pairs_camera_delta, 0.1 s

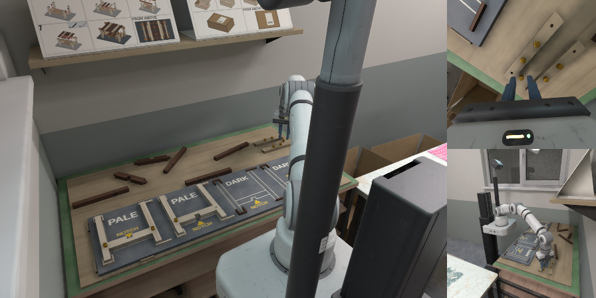R 285 -60 1459, 1 86 52, -95 -15 27, 24. Base. Camera 751, -1 -86 -51

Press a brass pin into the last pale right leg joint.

position x=+0 y=+8 z=+5 rotation rx=-0.5 ry=+0.1 rz=-0.1 grip=-24 | base forward=+0 left=+0 turn_left=+0.0
